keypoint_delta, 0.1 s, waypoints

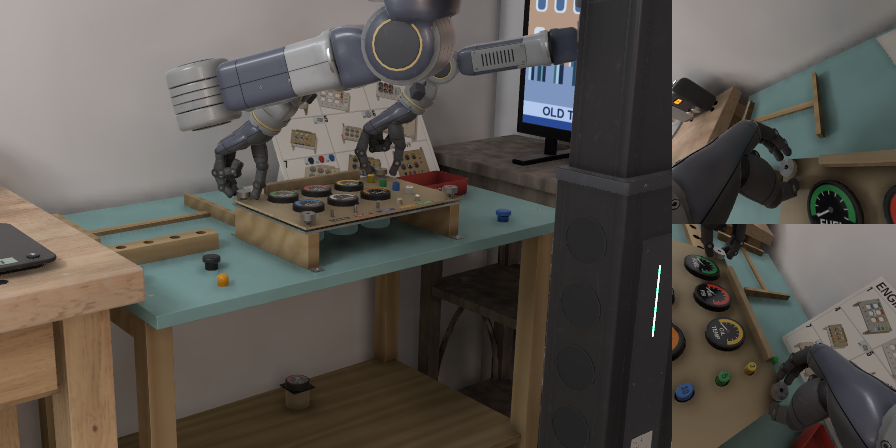R 94 410 1845, 0 100 0, -96 0 28, 32, tips 15 24 125, 24 70 126, 7 71 126, -10 40 66, -21 39 59. L -163 410 1652, 0 100 0, 90 0 -44, 32, tips 16 -23 124, 24 -70 125, 7 -70 125, -10 -40 66, -21 -39 59. Base. Camera 500, 0 27 96, 100 -1 0

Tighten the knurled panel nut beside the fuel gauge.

R500500500507501506494501492t500500500i500500500m500500500r500500500l501500499 L500500501507501505493501492t500500500i500500501m500500500l500500500 B501500500
